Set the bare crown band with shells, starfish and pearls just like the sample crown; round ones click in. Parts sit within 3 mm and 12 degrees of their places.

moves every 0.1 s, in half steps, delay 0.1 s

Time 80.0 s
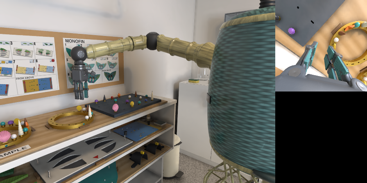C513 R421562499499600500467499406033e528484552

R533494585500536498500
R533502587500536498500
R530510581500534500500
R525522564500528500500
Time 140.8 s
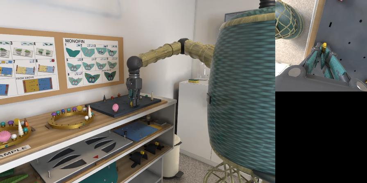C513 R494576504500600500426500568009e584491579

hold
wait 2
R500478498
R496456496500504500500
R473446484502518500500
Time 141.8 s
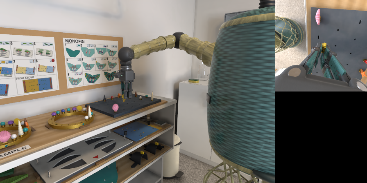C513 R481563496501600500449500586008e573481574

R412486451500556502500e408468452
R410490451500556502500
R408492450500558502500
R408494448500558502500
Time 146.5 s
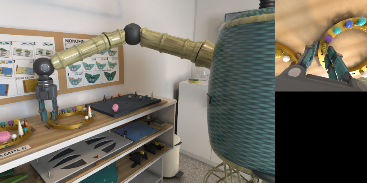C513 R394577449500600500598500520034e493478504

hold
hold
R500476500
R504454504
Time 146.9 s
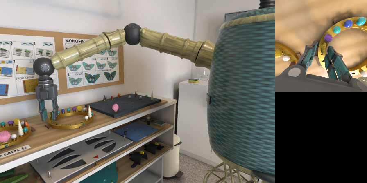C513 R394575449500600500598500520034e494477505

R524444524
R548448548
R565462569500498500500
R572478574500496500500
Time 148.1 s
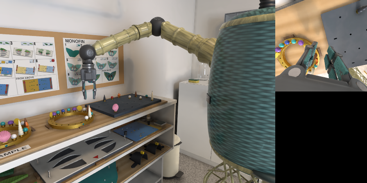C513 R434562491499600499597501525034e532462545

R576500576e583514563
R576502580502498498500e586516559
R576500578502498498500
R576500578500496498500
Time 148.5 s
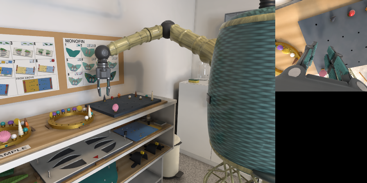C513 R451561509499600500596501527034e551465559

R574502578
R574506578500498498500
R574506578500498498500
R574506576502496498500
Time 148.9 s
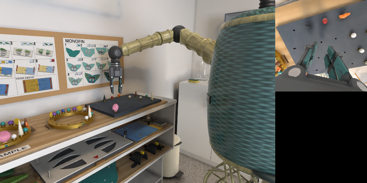C513 R467562526499600499596501529034e572471570

R572510574
R567514570500498498500
R553518559500498498500e572560524
R541522543e553550516
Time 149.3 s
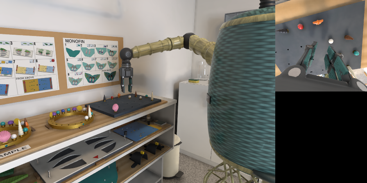C513 R482564542500600499595501531034e593482578

R522524522
R507520507
R502514500
R500508498
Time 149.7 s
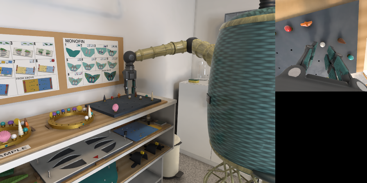C513 R486569547500600500595500531034e600490580

hold
hold
hold
R500512496
R500526496
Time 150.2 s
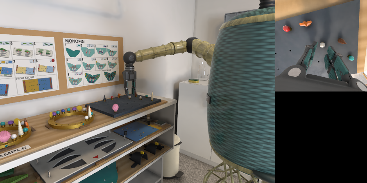C513 R487570547500600500595500531034e600490580

R500530496
R500524498
R502514500
R502508500
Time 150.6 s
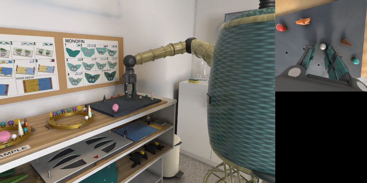C513 R487576546501600500595499531034e599490581

R500504498
hold
hold
hold
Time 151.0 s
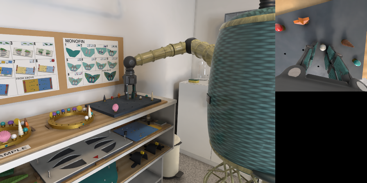C513 R487577546500600500595500531034e599491581

R500498498500500500466
hold
hold
hold
hold
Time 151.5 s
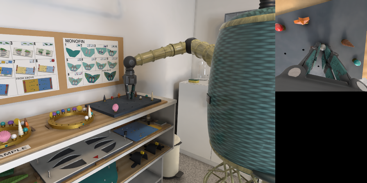C513 R487577546500600500595500531015e599491581

hold
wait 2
R500476500
R496454494
R477444468500498500500
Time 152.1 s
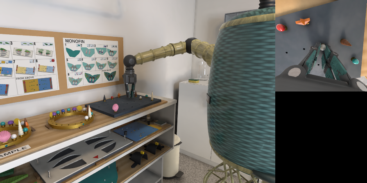C513 R487574546500600499595500531015e599490581

R453448442502496500500
R436462425502496500500
R432474418500496500500
R431480416498496500500
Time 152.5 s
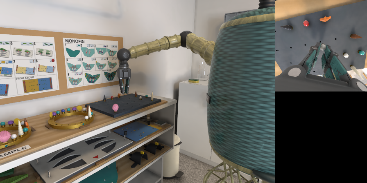C513 R474564531501600501594499534015e582476574

R430486418498496502500e407460462
R428492418500496502500e407468458
R431492416500496502500
R429492414500494502500
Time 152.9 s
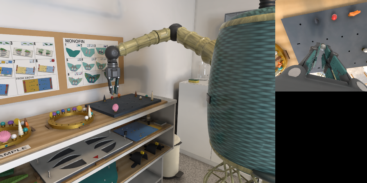C513 R460562515501600501593499536015e566469567

R429492416
R429496416498496502500
R430496418498496502500
R430496418500496502500
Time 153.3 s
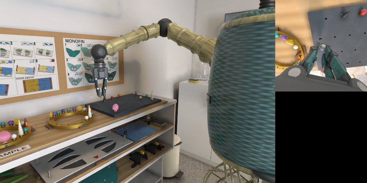C513 R444560496501600500592499540015e545463555

R428498418500496502500
R426498418500496502500e421506437
R428500420500496502500
R428502418500496502500
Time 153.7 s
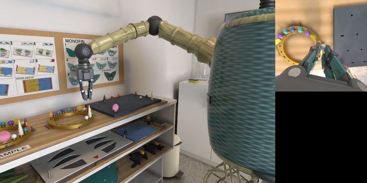C513 R427560475501600500590499543015e523462537

R429502416500496502500
R429504416500494502500
R428504418
R430508422500496502500
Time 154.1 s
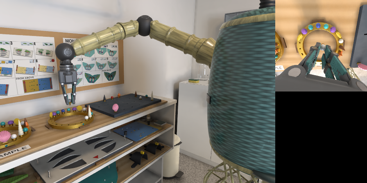C513 R413561459501600500589499546015e511464524

R436512429500496502500
R447516439500496502500
R460522455
R478522478
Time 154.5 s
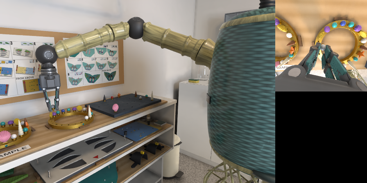C513 R399565443501600500587499549015e496471505

R492520495
R498512502
R500508500
R500504502
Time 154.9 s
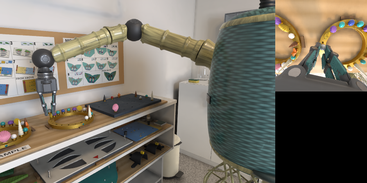C513 R398568442500600500587500549015e495473504

hold
R502498502
hold
hold
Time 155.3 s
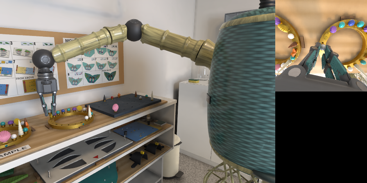C513 R398568442500600500587500549015e495473504

hold
R502516500
R502530500
R500532500
R500524500
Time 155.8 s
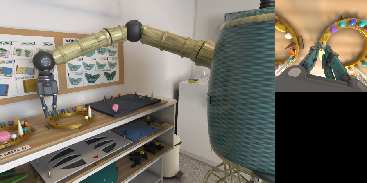C513 R398573442500600500587500549015e494475504

R502516498
R502510498
hold
hold
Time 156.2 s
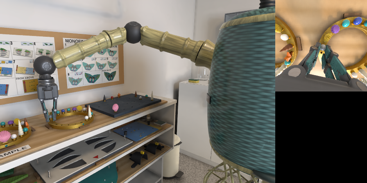C513 R398575442499600501587500549015e494476504

R500502500
R500496500
R500490498
hold
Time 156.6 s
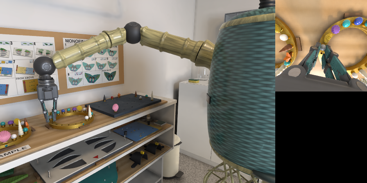C513 R398575442500600500587500549015e494476504

R498500498
R498504500
R500504500
R500506500
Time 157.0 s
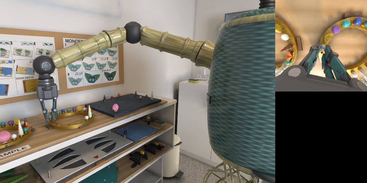C513 R398575442500600500587500549015e494476504

R500508500
R500508498
hold
hold
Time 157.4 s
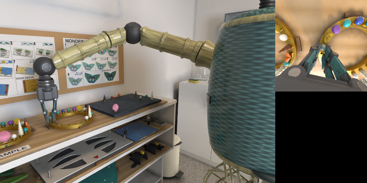C513 R398576442500600500587500549015e494477504

R500508500
R500516500
R500516500
R500518500
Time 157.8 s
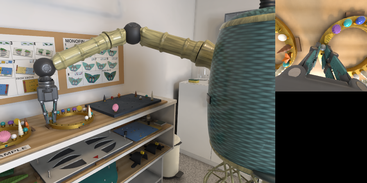C513 R398577442500600500587500549015e493477504

hold
hold
R500510500
R500502500
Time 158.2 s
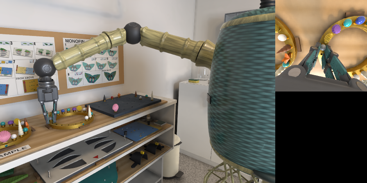C513 R398577442499600501587500549015e493477503

R500496500
R500494500
hold
R500496498
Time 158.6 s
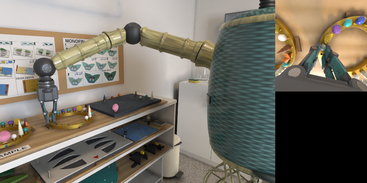C513 R398577442500600500587500549015e494477504

hold
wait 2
R500502500
R500506500
R502506500
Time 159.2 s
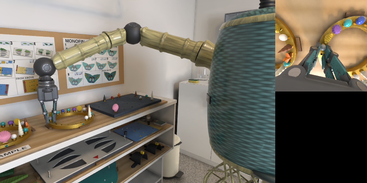C513 R398577442500600500587500549015e493477504

hold
hold
R502504500500500498518
hold
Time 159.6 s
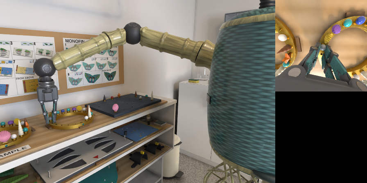C513 R398577442500600500587500549015e493477504

hold
hold
hold
hold
hold
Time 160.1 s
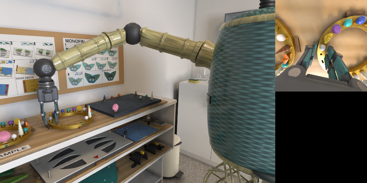C513 R398578442500600500587500549033e493478504

R500478500
R505456506
R526444528500498500500
R548448552
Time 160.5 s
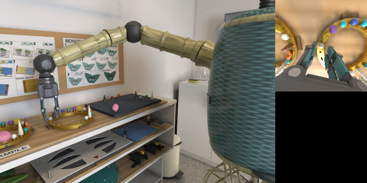C513 R400572443500600501587499549033e495475504

R561458569498498500500
R566470576498496500500
R568480578
R568486578500498498500
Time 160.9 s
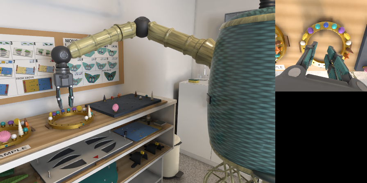C513 R415563461499600500586501551033e510465524

R570488580500498498500
R570488580500496498500
R572492582
R570492580500498498500
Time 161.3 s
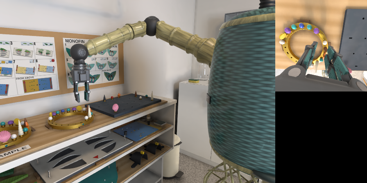C513 R428561476499600500585501553033e522463536

R570494580500496498500e577506568
R570496580e581510567
R570496580502498498500e583512563
R570496578502496498500e584514557
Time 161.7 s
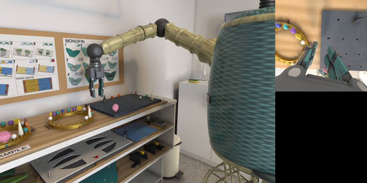C513 R445559496499600500584501554033e544464555

R568498580
R568498580500498498500
R570498580500496498500
R570500578
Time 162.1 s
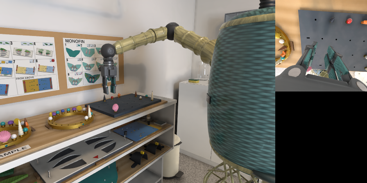C513 R460559514500600500582501557033e565469567

R568502578500498498500
R568502580500496500500
R570502580
R570502580502498498500
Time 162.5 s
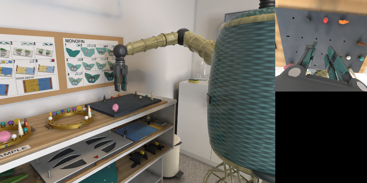C513 R476559532499600499581501558033e587479576

R568504580502496498500
R566506578
R564510575502498498500
R560514571502498498500
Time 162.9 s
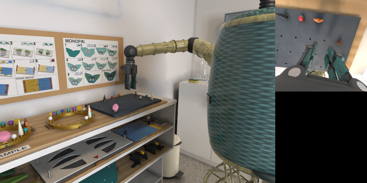C513 R489560547499600499580501560033e602490581

R548518556
R535522541502498498500
R518522522
R505518506
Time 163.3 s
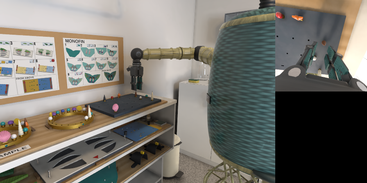C513 R499565558499600500579501561033e616504583

R500510500
R500506498
hold
R500500498
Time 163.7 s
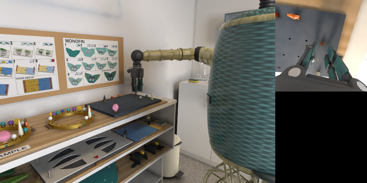C513 R499567559500600500579500561033e617506583

hold
hold
R500514498
R500528498
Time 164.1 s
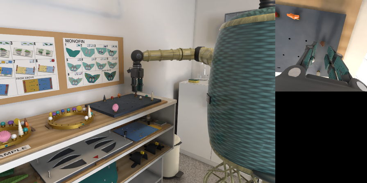C513 R499568559500600500579500561033e617506583

R500534498
R502530498
R502524498
R500518498
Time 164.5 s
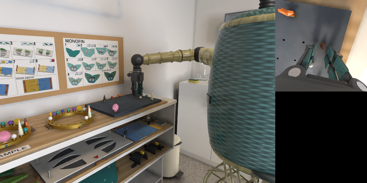C513 R499575559500600500579500561033e617506583

R500512498
R500508500
hold
hold
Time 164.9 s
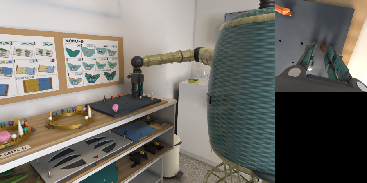C513 R499577559500600500579500561033e616507583

hold
R500498498500500500466
hold
hold
hold
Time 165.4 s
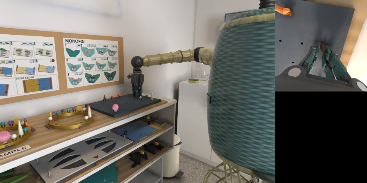C513 R499577559500600500579500561015e616507583

hold
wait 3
R500476498
R496454494
R478448470
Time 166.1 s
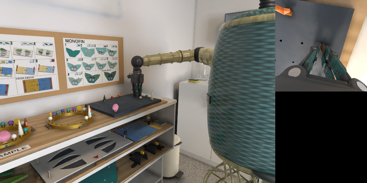C513 R499574559500600500579500561015e617506583

R457450442500498500500e440434495
R444460425500496498500e422424492
R439474417
R437482415498496500500
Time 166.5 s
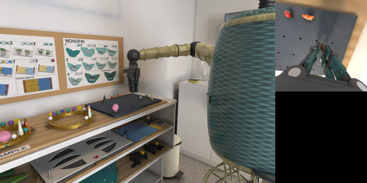C513 R491565548501600501578499562015e605494582

R437486415498496502500
R436490419
R436492421500498502500
R435492416500496502500
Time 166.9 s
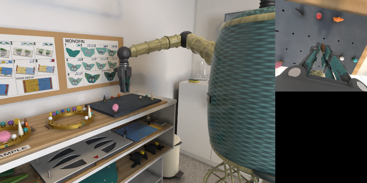C513 R477562530501600500577499564015e585478576

R435492414498496502500
R435494414498496500500
R434496418500496500500e410474453
R434496418500496502500
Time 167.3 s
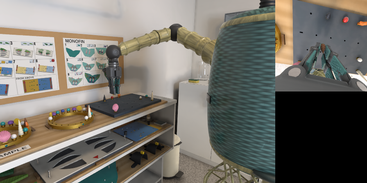C513 R460561509501600500574499567015e558467563

R436496419
R435496416500498502500
R435498416500496502500
R434498418
